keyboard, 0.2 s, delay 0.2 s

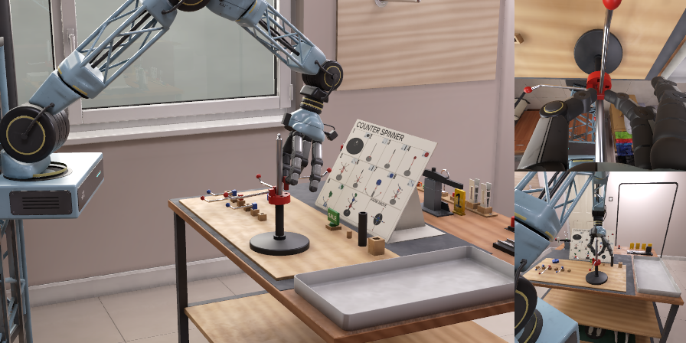R 75 502 2030, -33 92 -19, 39 -5 -92, 8, tips 0 -16 175, 30 96 176, 0 15 177, -30 99 175. Base. Camera 702, 0 24 97, 100 1 0

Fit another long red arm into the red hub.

> f5 e1 x8
